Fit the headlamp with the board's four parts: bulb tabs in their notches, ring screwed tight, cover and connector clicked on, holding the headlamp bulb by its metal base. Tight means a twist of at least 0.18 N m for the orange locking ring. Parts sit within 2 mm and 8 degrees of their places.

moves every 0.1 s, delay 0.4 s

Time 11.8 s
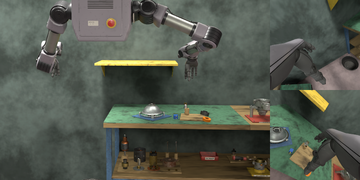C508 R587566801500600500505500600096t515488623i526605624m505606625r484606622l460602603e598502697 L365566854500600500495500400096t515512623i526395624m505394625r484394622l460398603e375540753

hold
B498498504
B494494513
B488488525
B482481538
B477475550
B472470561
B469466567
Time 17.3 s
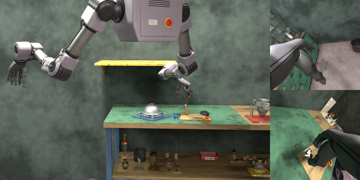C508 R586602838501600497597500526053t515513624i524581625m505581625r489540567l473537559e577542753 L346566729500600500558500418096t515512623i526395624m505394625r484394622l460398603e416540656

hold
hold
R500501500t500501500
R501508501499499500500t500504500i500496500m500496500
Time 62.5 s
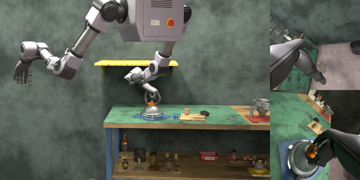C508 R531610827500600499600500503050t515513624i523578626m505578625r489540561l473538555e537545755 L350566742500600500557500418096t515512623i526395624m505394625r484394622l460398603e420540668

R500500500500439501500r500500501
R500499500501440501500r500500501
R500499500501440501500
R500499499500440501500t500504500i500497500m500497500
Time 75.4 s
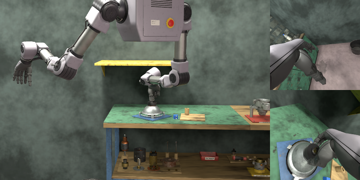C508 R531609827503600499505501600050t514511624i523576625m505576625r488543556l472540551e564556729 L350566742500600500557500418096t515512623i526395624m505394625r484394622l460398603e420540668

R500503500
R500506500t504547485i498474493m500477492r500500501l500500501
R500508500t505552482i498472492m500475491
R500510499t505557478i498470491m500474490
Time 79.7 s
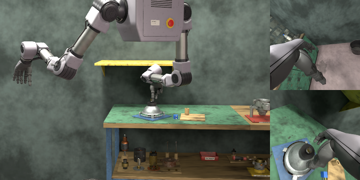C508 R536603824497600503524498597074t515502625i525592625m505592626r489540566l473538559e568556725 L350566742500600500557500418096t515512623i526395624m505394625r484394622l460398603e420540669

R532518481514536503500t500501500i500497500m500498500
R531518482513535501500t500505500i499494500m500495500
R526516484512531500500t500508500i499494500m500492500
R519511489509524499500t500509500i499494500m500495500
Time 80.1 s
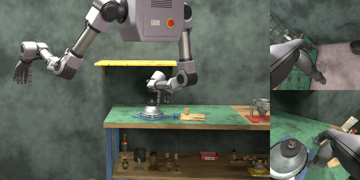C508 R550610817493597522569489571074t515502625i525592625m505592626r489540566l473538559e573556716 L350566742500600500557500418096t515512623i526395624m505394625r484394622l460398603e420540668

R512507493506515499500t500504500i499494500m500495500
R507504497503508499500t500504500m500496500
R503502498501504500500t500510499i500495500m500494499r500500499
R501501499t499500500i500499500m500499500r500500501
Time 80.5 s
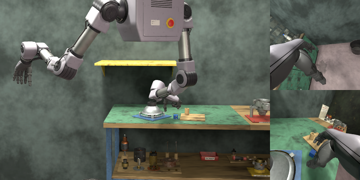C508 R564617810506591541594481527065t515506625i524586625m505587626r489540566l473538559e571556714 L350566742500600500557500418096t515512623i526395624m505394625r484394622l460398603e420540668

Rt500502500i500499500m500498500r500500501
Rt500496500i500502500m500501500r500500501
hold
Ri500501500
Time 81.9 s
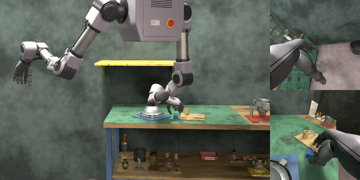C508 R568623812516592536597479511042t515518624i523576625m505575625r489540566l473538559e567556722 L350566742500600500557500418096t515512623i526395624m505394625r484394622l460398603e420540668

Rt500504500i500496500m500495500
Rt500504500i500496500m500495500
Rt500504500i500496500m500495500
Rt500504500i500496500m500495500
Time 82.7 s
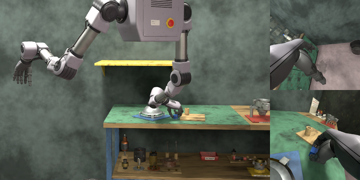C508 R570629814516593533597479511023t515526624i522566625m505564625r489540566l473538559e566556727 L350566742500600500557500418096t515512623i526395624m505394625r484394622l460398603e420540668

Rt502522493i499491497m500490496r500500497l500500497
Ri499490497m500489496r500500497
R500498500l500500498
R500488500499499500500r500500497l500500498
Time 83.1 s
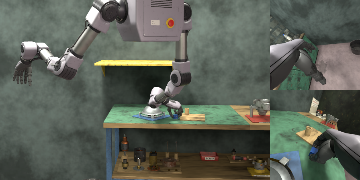C508 R570629814516593533597479511021t515527624i522564626m505563625r489540565l473538559e566556727 L350566742500600500557500418096t515512623i526395624m505394625r484394622l460398603e420540668

R501478502497497499500r500500497l500500498
R506478507488489497500
R510484513478480495500r500501497l500501498
R512490515473475493500
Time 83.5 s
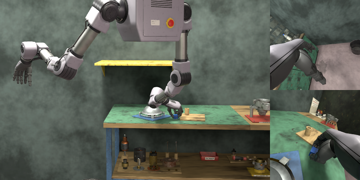C508 R570628814516593533597479511020t515528624i522564625m505562625r489540561l473538556e566556727 L350566742500600500557500418096t515512623i526395624m505394625r484394622l460398603e420540668

R511492516472474492500
R510493515473474489500r500501499l500501498
R510492515474473486500
R509492514475473482500
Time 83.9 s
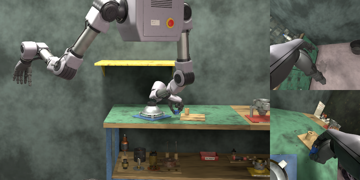C508 R572621816516597520593479530020t515528624i522564625m505562625r488541558l473538554e571556727 L350566742500600500557500418096t515512623i526395624m505394625r484394622l460398603e420540668

R508492514477473480500
R508493513480474478500
R509495511483474477500
R509498510486474475500
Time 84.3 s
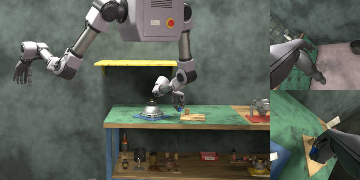C508 R577617821530595489571486569020t515528624i522564625m505562625r488542556l472539551e574554735 L350566742500600500557500418096t515512623i526395624m505394625r484394622l460398603e420540668

R509502509488474473500
R509505508491474473500
R508507507494476476500
R507506505496482482500
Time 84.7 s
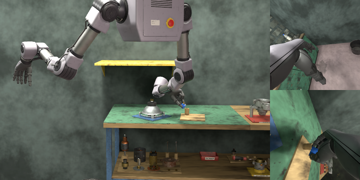C508 R582613827564575481535494593020t515528624i522564625m505562625r488542556l472539551e571554741 L350566742500600500557500418096t515512623i526395624m505394625r484394622l460398603e420540668

R505504503498489489500
R503502502499494494500
R502501500500497497500
R501501500500499499500
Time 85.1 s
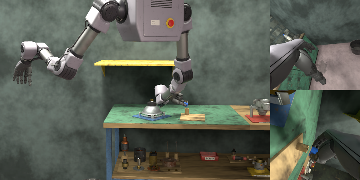C508 R586614831590543501498501600020t515528624i522564625m505562625r488542556l472539551e570554740 L350566742500600500557500418096t515512623i526395624m505394625r484394622l460398603e420540669

hold
hold
hold
hold
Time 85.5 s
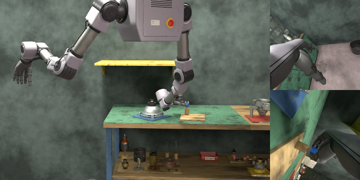C508 R588614832594532511487504599020t515528624i522564625m505562625r488542556l472539551e571554740 L350566742500600500557500418096t515512623i526395624m505394625r484394622l460398603e420540668

R498504499497500500500
R497508499495500500500
R497508499496500500500
R499506500498500501500
R500504500
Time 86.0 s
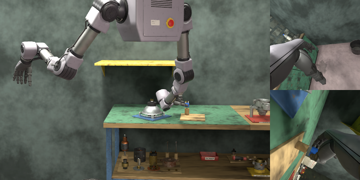C508 R588615832594532511487504599020t515528624i522564625m505562625r488542556l472539551e572554740 L350566742500600500557500418096t515512623i526395624m505394625r484394622l460398603e420540668

hold
hold
hold
R500501499t501511498i500495499m500495498
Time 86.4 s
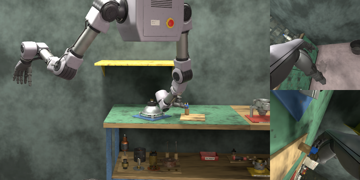C508 R587618832594533509487509599020t515528624i522564625m505562625r488542556l472539551e570554741 L350566742500600500557500418096t515512623i526395624m505394625r484394622l460398603e420540668

R500500499t501500500i500499500m500499500
Rt500499500i500501500m500501500
hold
Rt500500499i500501500m500501500
R499499500i500501500m500501500
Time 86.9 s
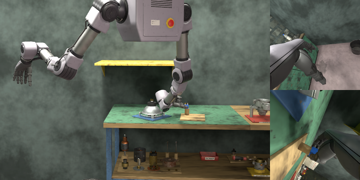C508 R587618832594533509487509599020t515527624i522564625m505562625r488542556l472539551e570554741 L350566742500600500557500418096t515512623i526395624m505394625r484394622l460398603e420540668

R493491499t500496500i501505500m500506500
R488482498499498501500t500492500i501509500m500510500r500499505l500499504
R490479498498491509500m500510500
R497481497496482518500t500501500i500501500m500502500r500499505l500499505
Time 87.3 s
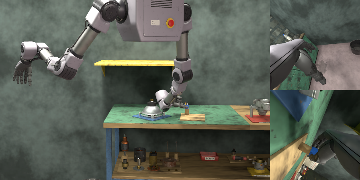C508 R587618832594533509487509599024t515525624i522566625m505564625r488542556l472539551e570554741 L350566742500600500557500418096t515512623i526395624m505394625r484394622l460398603e420540668

R505485497493476523500t500500501i500501500m500502500r500499505l500499505
R509489498491473525500t500497500i500504500m500504500r500499505
R510491499489472525500t500492500i501508500m500508500
R510492499487474523500l500500501
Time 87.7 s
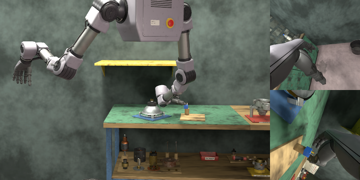C508 R583611832589542516477510597040t515519624i523574625m505574626r488541561l473538554e574554735 L349566742500600500557500418096t515512623i526395624m505394625r484394622l460398603e420540668

R508494500487478519500
R507496501489484514500
R506497501490486511500
R506497501490486510500
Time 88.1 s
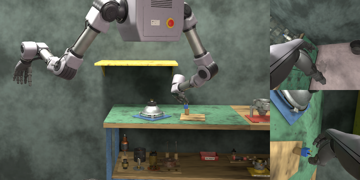C508 R585608831558573537439508579048t515515624i523579625m505579626r489540566l473538559e602546726 L350566742500600500557500418096t515512623i526395624m505394625r484394622l460398603e420540669

R506497502489487509500
R506497502488487508500
R505497501488487508500
R506498501487487508500
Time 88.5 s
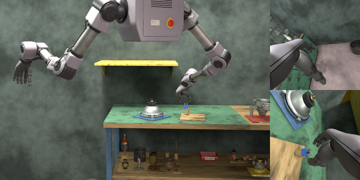C508 R587607831533587535420506560052t515513624i524581625m505580626r489540566l473538559e621532733 L350566742500600500557500418096t515512623i526395624m505394625r484394622l460398603e420540668

R506498501485486507500
R505497503484484507500
R503496503484484507500
R501496502487487506500
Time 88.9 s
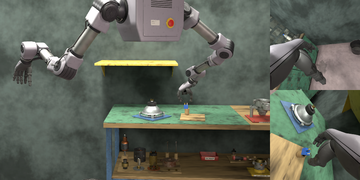C508 R589606832517595526410504542052t515513624i524581625m505581626r489540566l473538559e629518744 L350566742500600500557500418096t515512623i526395624m505394625r484394622l460398603e420540668

R501498500490490504500
R501500499494494502500
R500500500496497502500
hold
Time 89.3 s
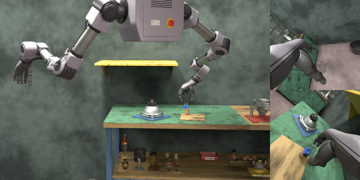C508 R590605832504600507402502521052t515513624i524581625m505581626r489540566l473538559e626514757 L350566742500600500557500418096t515512623i526395624m505394625r484394622l460398603e420540669

R501500500
hold
hold
hold
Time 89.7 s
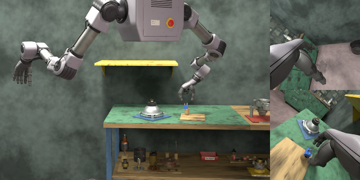C508 R590604832500600500401500513052t515513624i524581625m505581626r489540566l473538559e621518761 L350566742500600500557500418096t515512623i526395624m505394625r484394622l460398603e420540668

R497508499500497499500t500503500i500498500m500497500
R495516498501494499500t500505500i500495500m500495500
R494522498t500502500i500499500m500499500
R497522499500497500500t500512499i500495500m500495499r500500499l500500499
R499518500t500501500i500499500m500498500r500500501l500500501
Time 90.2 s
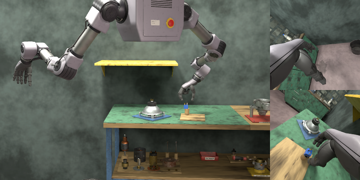C508 R590604832500600499401500513052t515513624i524581625m505581626r489540566l473538559e621518761 L350566742500600500557500418096t515512623i526395624m505394625r484394622l460398603e420540668

R499513500t500502500i500495500m500495500r500500501
Rt500502500i500495500m500495500l500500501
Rm500495500
Ri500495500m500495500r500500499
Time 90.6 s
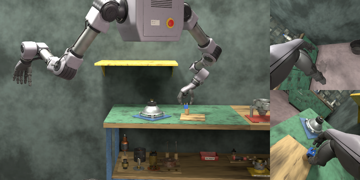C508 R589612831500600500400500507044t515518624i523577625m505577625r489540566l473538559e613525762 L350566742500600500557500418096t515512623i526395624m505394625r484394622l460398603e420540668

Rt500503500i500495500m500495500
Rt500503500i500495500m500495500
Rt500503500i500495500m500495500
Rt500503500i500495500m500495500
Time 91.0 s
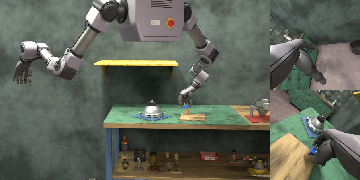C508 R589616831500600500400500506033t515522624i523571625m505571625r489540567l473538560e610527763 L350566742500600500557500418096t515512623i526395624m505394625r484394622l460398603e420540668

Rt499500500i500495500m500495500
Rt500508498i500496498m500496498l500500499
Rt503529490i499487495m500487494r500500498l500500498
R500501500t506547477i498479491m500480489r500500497l500500497
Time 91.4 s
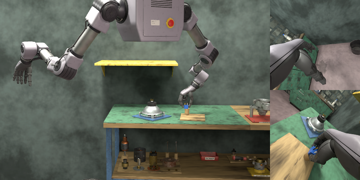C508 R589616831501600500400501506025t515525624i522566625m505565625r489540566l473538560e610527763 L350566742500600500557500418096t515512623i526395624m505394625r484394622l460398603e420540668

Rt507550472i498475489m500476486r500500497
R499499500t507549472i498473488m500475486r500500497l500500498
R496491500500502500500r500500497l500500498
R491484500500504500500m500474485r500500497l500500498
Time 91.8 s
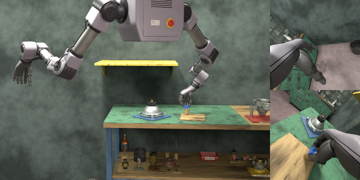C508 R589616831501600500400501506021t515526624i522563625m505562625r489540565l473538559e610527763 L350566742500600500557500418096t515512623i526395624m505394625r484394622l460398603e420540668

R476482498500509500500r500500497l500500498
R461484497500514500500
R450482495500517500500r500501497l500501498
R448479496500518500500
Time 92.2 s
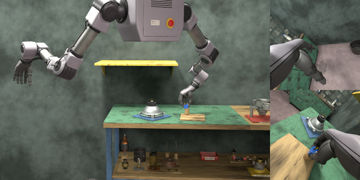C508 R588615831500600500400500507019t514528624i522562625m505562625r489540561l473538556e611527762 L350566742500600500557500418096t515512623i526395624m505394625r484394622l460398603e420540668

R448478496500518501500
R448478496500518501500t509549472r500501499l500501498
R447479496500519501500
R448482497501519501500
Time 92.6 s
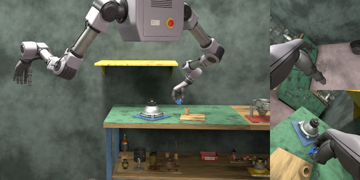C508 R574607830501600500403501525019t514528624i522562625m505562625r488540558l473538554e618525756 L350566742500600500557500418096t515512623i526395624m505394625r484394622l460398603e420540668

R451488497501518500500
R455493497500516500500
R469497498500511500500
R480498499500507500500
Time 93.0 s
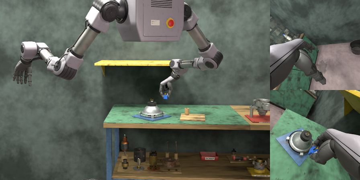C508 R552598828501600499413501549019t514528624i522562625m505562625r488542556l472539552e612534748 L350566742500600500557500418096t515512623i526395624m505394625r484394622l460398603e420540668

R490499499500504499500
R495500500
hold
hold
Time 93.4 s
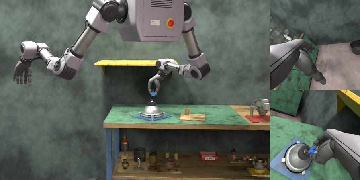C508 R533594827500600500426500568019t514528624i522562625m505562625r488542556l472539551e592548741 L350566742500600500557500418096t515512623i526395624m505394625r484394622l460398603e420540668

hold
hold
hold
hold
